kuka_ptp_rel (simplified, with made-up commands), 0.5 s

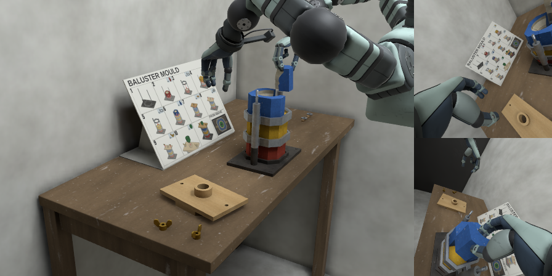R joints 138 49 61 127 38 -14 -42, 410 -77 301, -12 19 -97, 70 71 5, 20, tips 13 23 104, 20 56 105, 6 56 106, -9 37 47. L joints 155 70 53 121 68 -12 -57, 441 291 322, 1 0 -100, -94 35 -1, 40, tips 13 -13 105, 20 -66 106, 6 -66 106, -8 -34 55. Torso joints 751. Base. Camera -103 1221 598, 49 -79 -36, -85 -53 0

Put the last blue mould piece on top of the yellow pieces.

R: PTP_REL {A1 -3.97, A2 1.21, A3 -2.55, A4 3.75, A5 -3.30, A6 9.31, A7 -3.73}
R: GRIP(5.6)
R: SET_thumb({thumb_x 1.0, thumb_y -1.1, thumb_z 1.0})
R: SET_middle({middle_x 0.1, middle_y 1.0, middle_z 0.2})
L: PTP_REL {A1 -0.04, A2 -0.03, A3 -0.01, A4 -0.06, A5 -0.04, A6 0.00, A7 -0.03}
L: GRIP(40.3)
